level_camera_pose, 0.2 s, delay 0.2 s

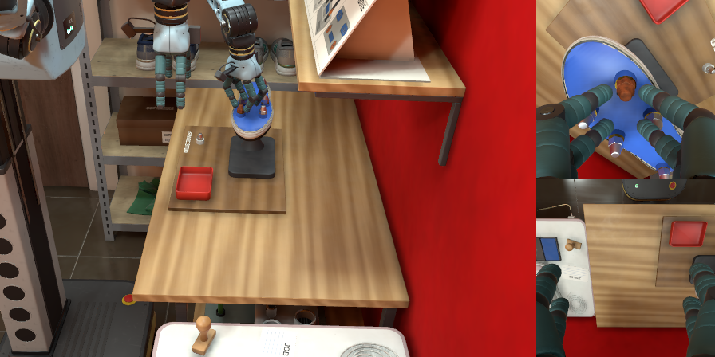R -159 522 1061, 0 100 0, -2 0 100, 112, tips 19 -66 131, 19 66 131, -19 66 131, -19 -66 131. L -25 698 1348, 8 99 10, -77 0 64, 23, tips 19 19 131, 19 -20 131, -19 -19 131, -19 19 131. Base. Camera 940, 3 57 82, 100 -5 0
R460630515500600500498500600112t500500500i500500500m500500500r500500500 L494674587508599510423500564023t500500500i500500500m500500500r500500500 B500500500

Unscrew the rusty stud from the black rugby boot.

L494676587509599509432500573022i500501500
